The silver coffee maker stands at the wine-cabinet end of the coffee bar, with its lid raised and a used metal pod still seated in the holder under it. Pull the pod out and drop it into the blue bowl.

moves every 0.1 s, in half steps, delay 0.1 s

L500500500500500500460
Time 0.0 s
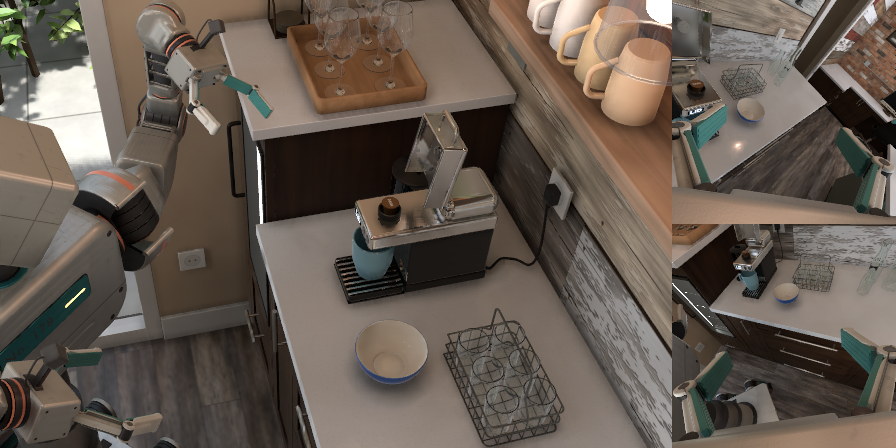C545 R437760422561558553569495427144e380785335 L468749564566538435444467424144e414804633

L508504500503496503460
L521510500506488508460
L540518501511480515460
L555524502515472522460
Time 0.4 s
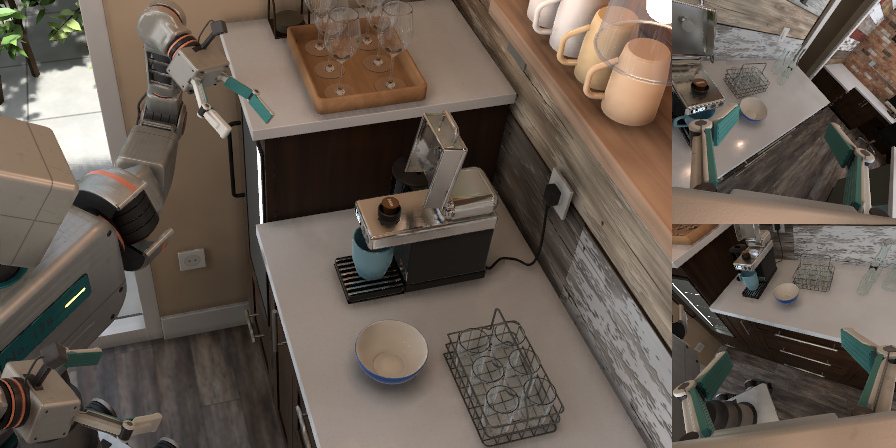C545 R437760422561558553569495427144e380785335 L470750564567541438448467421106e414802633

L565530503518468525460
L570532504520466526468
L570534504520464526500
L570534504520464526500e529414494
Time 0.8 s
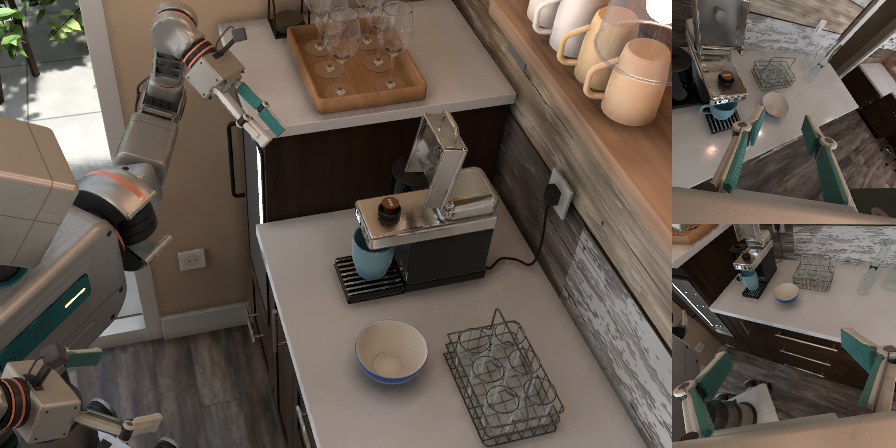C545 R437760422561558553569495427144e380785335 L480755565570556456467470410055e414791634

L570536504520464526500
L570536504520464526500
L568536505520464526500
L568536505520462526500
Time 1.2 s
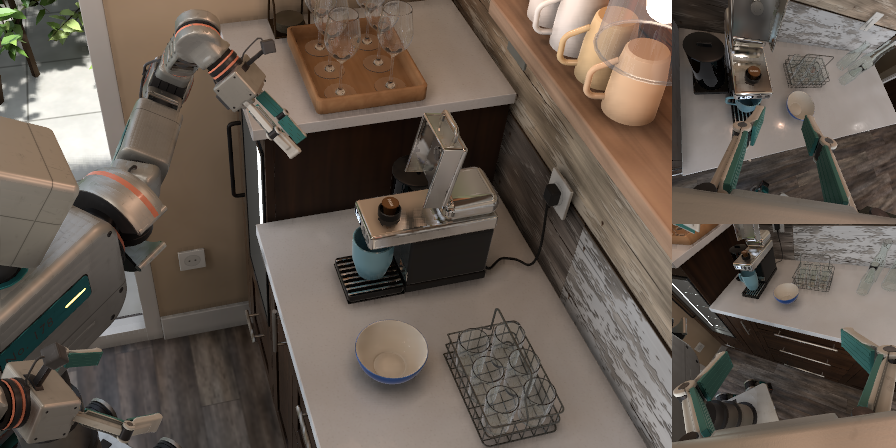C545 R437760422561558553569495427144e380785335 L492761565566571477491477403055e419776632

L565538506520464526500
L567538504520464526500
L565540506520464526500
L565540506520464526500
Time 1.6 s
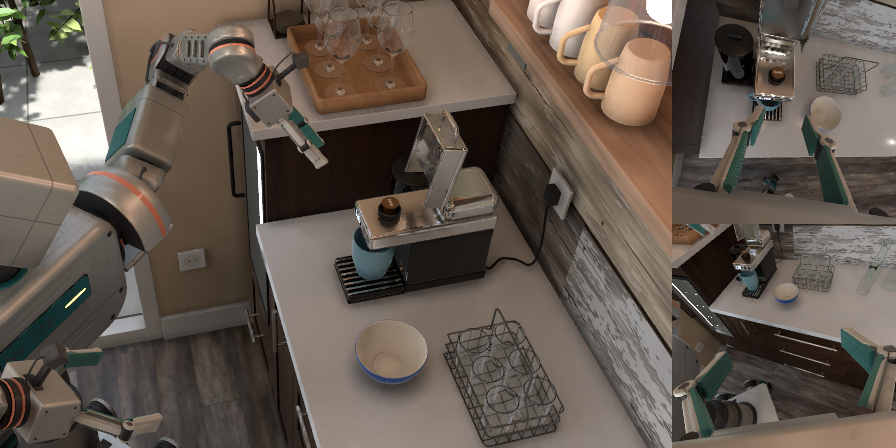C545 R437760422561558553568495427144e380785335 L503767566557582500515489402055e425759627

L575550506515472519500
L592562506509484511500
L604576508e576522488
L602582509e573542497
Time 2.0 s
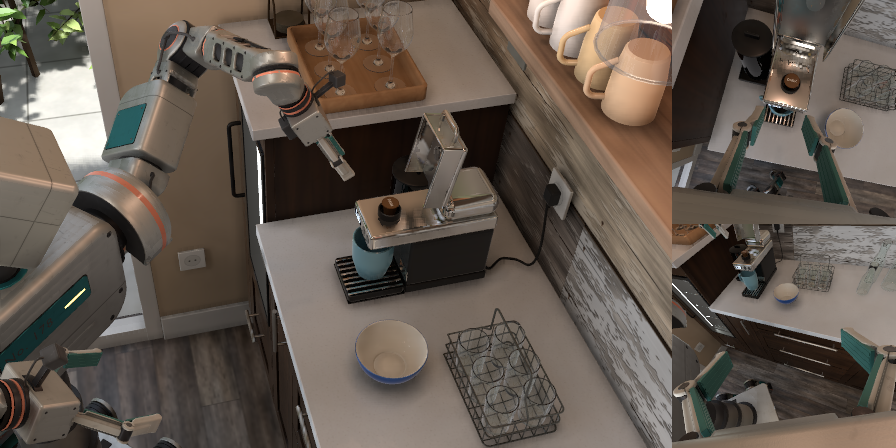C545 R437760422561558553568495427144e380785335 L516775567546587515530500405055e434746619

L590580509
L571574508
L553562508
L537548507
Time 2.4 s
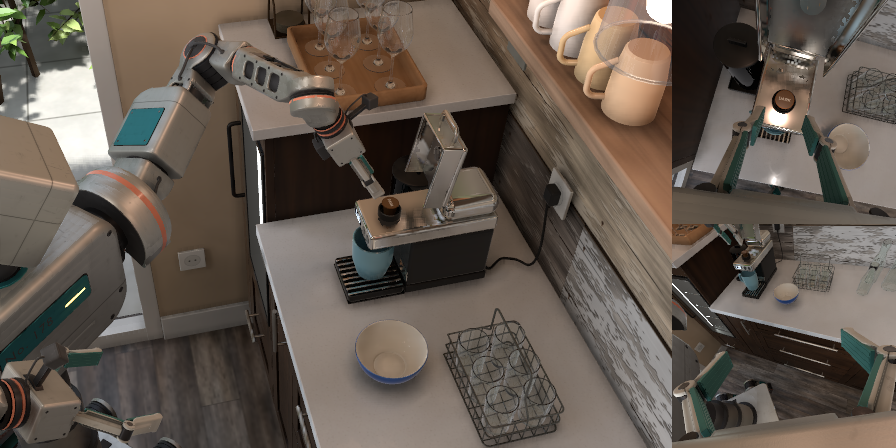C545 R437760422561558553569495427144e380785335 L531788569546588515530500405055e445752619

L523532505500500500500
hold
hold
hold
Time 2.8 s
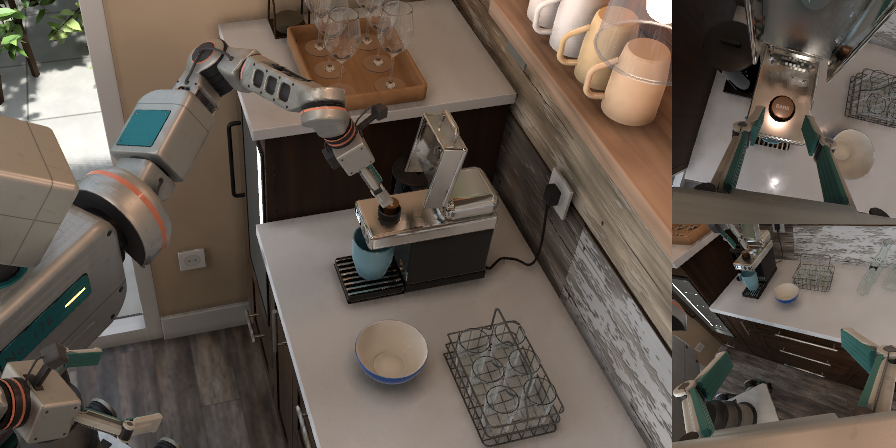C545 R437760422561558553569495427144e380785335 L535793569546588515530500405055e448756619

L501504501
L512518505
L522532509
L530544511
L530546511
